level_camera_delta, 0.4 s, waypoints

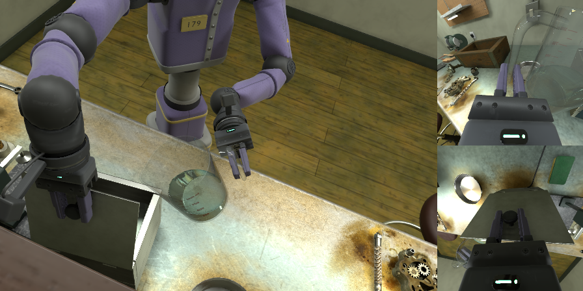R -136 505 232, 6 94 -32, -98 13 18, 25. L 127 568 365, 16 -3 -99, -91 37 -16, 10. Camera 802, 12 80 59, 99 -15 0

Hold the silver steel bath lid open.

R500503500500501501475 L473475494499494471490
